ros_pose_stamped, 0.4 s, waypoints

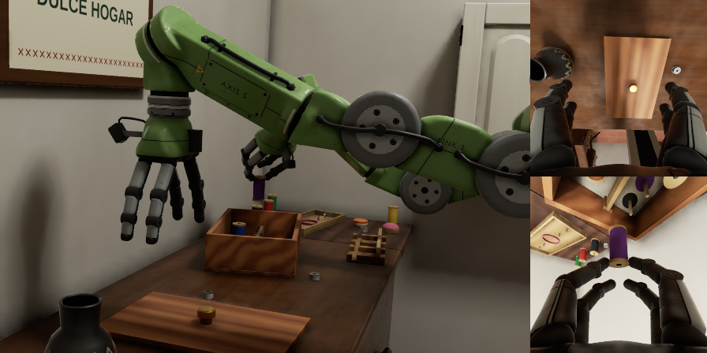R 696 -332 179, 52 -49 -70, 68 73 0, 25, tips 18 -19 147, 18 21 146, -18 15 145, -18 -12 145. L 638 245 170, 0 0 -100, 0 -100 0, 126, tips 18 74 147, 18 -74 147, -18 -74 147, -18 74 147. Base. Camera 249 1006 359, 30 -94 -14, -95 -31 5
right_pose: {position: {x: 0.6961, y: -0.3318, z: 0.1793}, orientation: {x: 0.339, y: 0.858, z: -0.142, w: 0.357}}
right_gripper: {position: 0.0245}
right_thumb: {thumb_x: 0.0183, thumb_y: -0.0192, thumb_z: 0.1466}
right_index: {index_x: 0.0184, index_y: 0.0213, index_z: 0.1465}
right_middle: {middle_x: -0.0184, middle_y: 0.0148, middle_z: 0.1452}
right_ring: {ring_x: -0.0184, ring_y: -0.0122, ring_z: 0.1452}
left_pose: {position: {x: 0.6378, y: 0.2451, z: 0.1702}, orientation: {x: 1.000, y: 0.000, z: 0.000, w: 0.000}}
left_gripper: {position: 0.1261}
left_thumb: {thumb_x: 0.0184, thumb_y: 0.0740, thumb_z: 0.1466}
left_index: {index_x: 0.0184, index_y: -0.0741, index_z: 0.1465}
left_middle: {middle_x: -0.0184, middle_y: -0.0741, middle_z: 0.1465}
left_ring: {ring_x: -0.0184, ring_y: 0.0741, ring_z: 0.1465}
base: {forward: 0.0000, left: 0.0000, turn_left: 0.000}

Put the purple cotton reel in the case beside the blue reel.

right_pose: {position: {x: 0.7185, y: -0.2876, z: 0.1593}, orientation: {x: 0.297, y: 0.874, z: -0.125, w: 0.363}}
right_gripper: {position: 0.0100}
right_thumb: {thumb_x: 0.0183, thumb_y: -0.0152, thumb_z: 0.1452}
right_index: {index_x: 0.0184, index_y: 0.0149, index_z: 0.1449}
right_middle: {middle_x: -0.0184, middle_y: 0.0147, middle_z: 0.1453}
right_ring: {ring_x: -0.0184, ring_y: -0.0131, ring_z: 0.1449}
base: {forward: -0.0002, left: -0.0003, turn_left: -0.001}
